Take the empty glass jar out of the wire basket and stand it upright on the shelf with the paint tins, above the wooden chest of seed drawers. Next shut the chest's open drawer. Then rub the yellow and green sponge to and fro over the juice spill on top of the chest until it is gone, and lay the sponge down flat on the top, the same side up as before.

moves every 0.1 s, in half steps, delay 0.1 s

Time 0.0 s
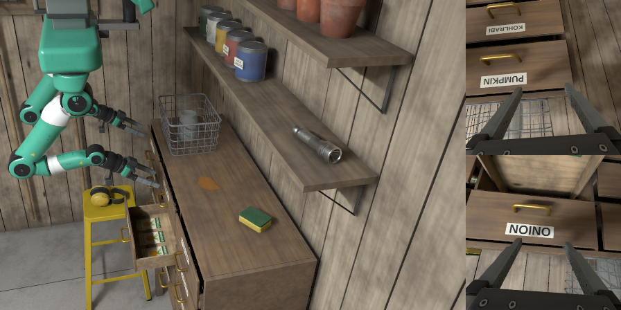C531 R446744598580554526469500595080e339711564 L416744693580554526469500595080e308711659

hold
R500494500 L500494500
R500480500e500482500 L500480500e500482500
R500462500e500464500 L500462500e500464500
R500444500e500448500 L500444500e500448500
R500436500e500444500 L500436500e500444500
R500436500e500442500 L500436500e500442500
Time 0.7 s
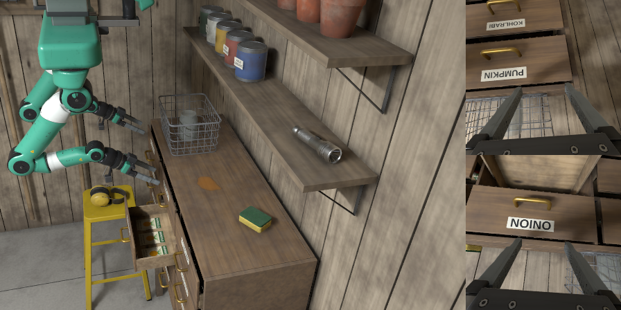C531 R446738598580554526469500595080e339704564 L416737693580554526469500595080e308704659

R500444500e500442500 L500444500e500442500
R500460500e500448500 L500460500e500448500
hold
hold
hold
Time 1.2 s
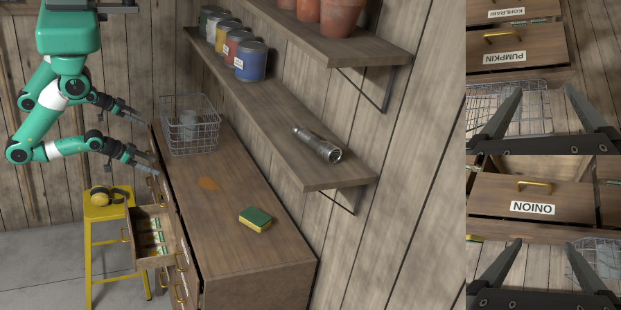C531 R446729598580554526469500595080e339696564 L416729693580554526469500595080e308696659

hold
hold
B496495503
B487487510
B477476518
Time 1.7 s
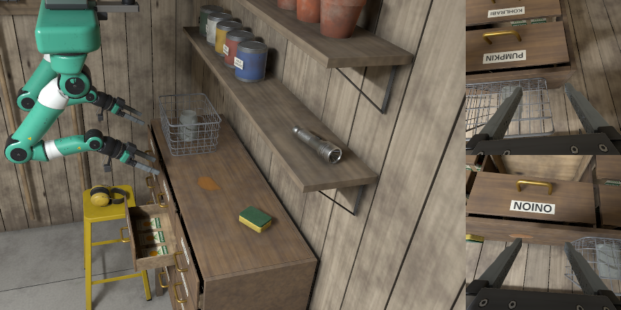C531 R446729597580554526469500595080e338696561 L415728692580554526469500595080e307696655

B469467525
B463459531
B458455534
B456453535
B457453535
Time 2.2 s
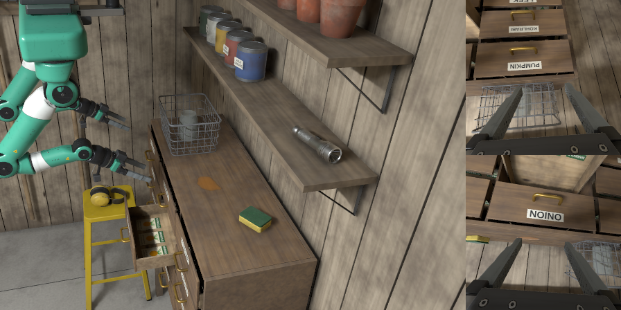C531 R438729581577554534460500591080e334696532 L397728672577554534459500591080e293696622

B460456533
B465463529
B472471522
B482480515
B492491507
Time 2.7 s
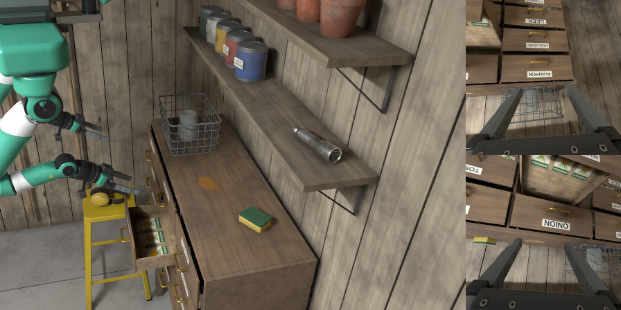C531 R431729563573554542450500587080e333696506 L382728650573554542450500587080e283696592

hold
hold
hold
hold
hold
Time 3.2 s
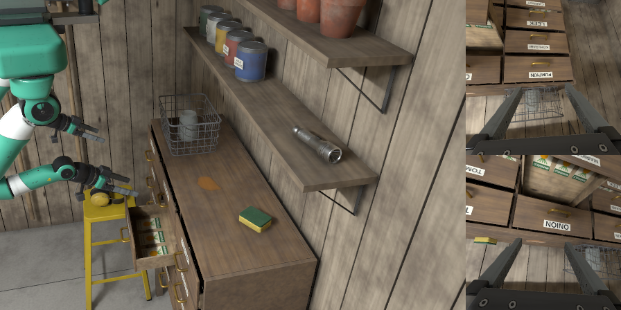C531 R431729563573554542450500586080e333696506 L381728649573554542450500586080e283696592

R506498524506492496500
R511496549511484489500
R519488577517476481500
R524482595523472477500
R530472600526472472500
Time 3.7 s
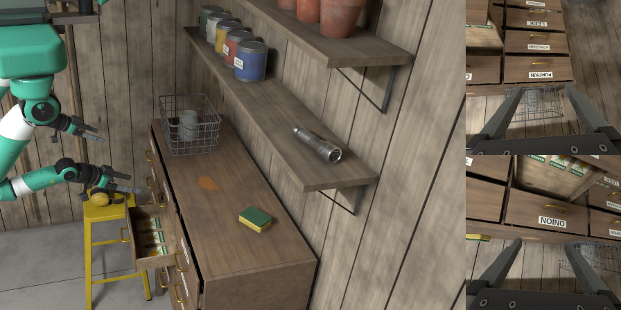C531 R433728570572547551442499582080e338699506 L381728649573554542450500586080e283696592

R535462602530474468500
R542452596532478466500
R546444591532484464500
R554434585534490464500
R559426580534496464500
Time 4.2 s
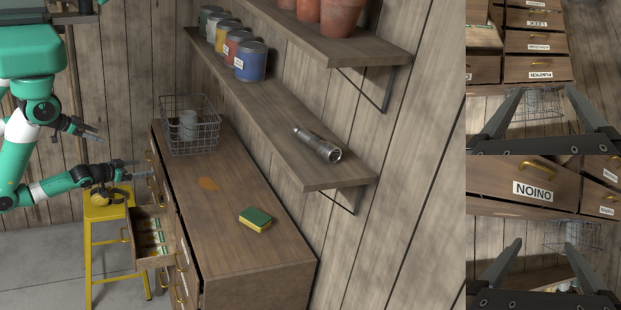C531 R441720589570519569430498571080e350707511 L381728649573554542450500586080e283696592

R567420578534504464500
R569418576534508466500
R556428563528508474500
R539448546521508485500
R526466530511508491500
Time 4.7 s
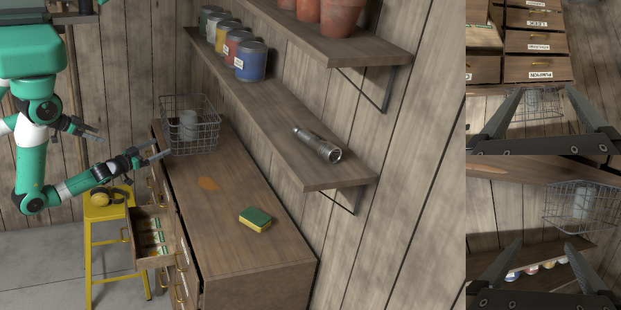C531 R454704604572487568431498572080e366712520 L381728649573554543450500586080e283696592

R522476525508508495500e530506524 Le500500500
R520476525506508496500e527508522
R520478525508508495500
R519476523508506495500
R524470529508508495500
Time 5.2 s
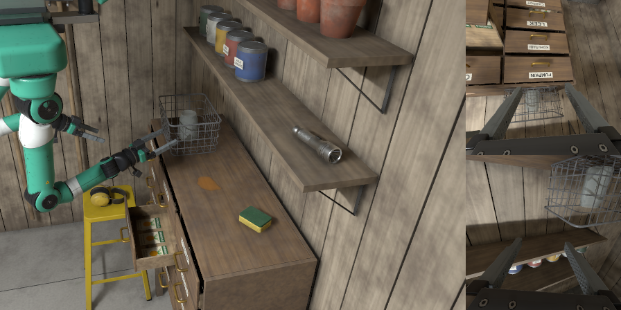C531 R458699609575479563435496576080e371713525 L381728649573554542450500586080e283695592

R535456550510514497500
R549442573512520499500
R558440594510526507500
R559448604505528516500
R551466611496528526500
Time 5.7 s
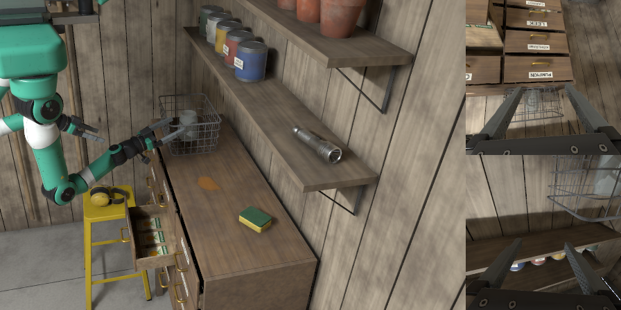C531 R465690619580474554442492581080e380713537 L381728649573554543450500586080e283695592

R541482612486522535500
R527500607479516541500
R512512599475508544500
R498520592471500544500
R488524587469494544500
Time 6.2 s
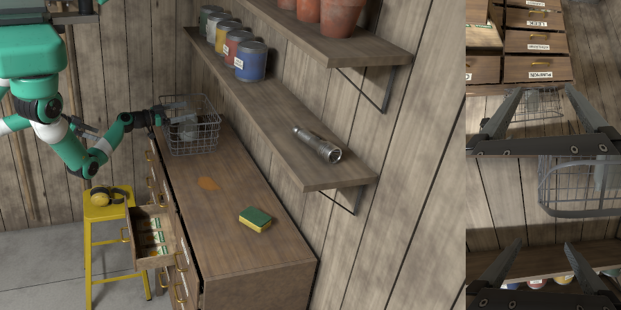C531 R474687642591500542459488590080e392703566 L381728649573554543449500586080e283695592

R477524582469490542500
R469524576468486540500
R460522571468482538500
R456518565468478536500
R448514561470474534500
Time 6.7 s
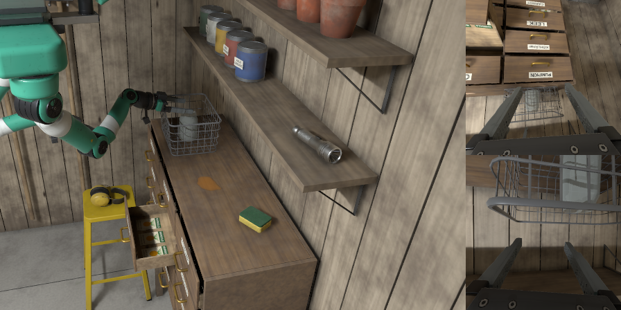C531 R469692658583534544455495589080e396692580 L381728649573554543450500586080e283695592

R445512556472474532500
R449508545476476528500
R458506535479480521500
R473502520487486513500
hold
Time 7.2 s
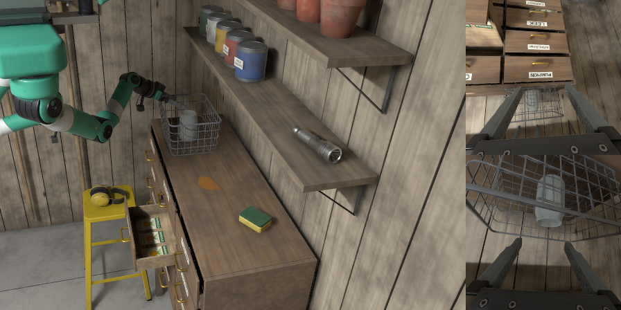C531 R460694667567556549441500581080e398684587 L381728649573554542450500586080e283695592

R494500502
hold
hold
R513516509
R527532518
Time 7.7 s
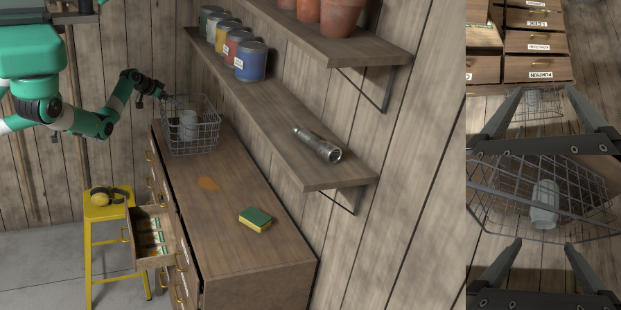C531 R458694668565558549440500580080e398683587 L381728649573554542450500586080e283695592

R540546528
R544550529
R540552530
R536550526
R529544522
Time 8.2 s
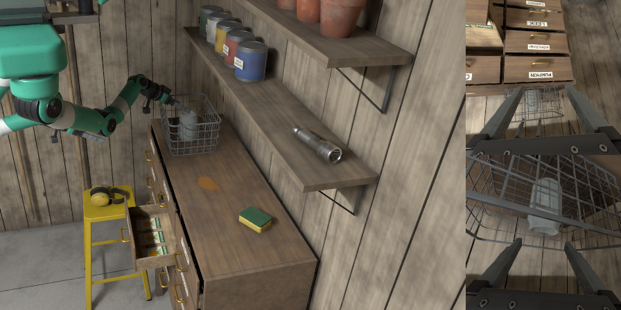C531 R466703673565558549440500580080e402678589 L381728649573554542450500586080e283695592

R523540517
R517534513
R513528511
R508518507
R504510504
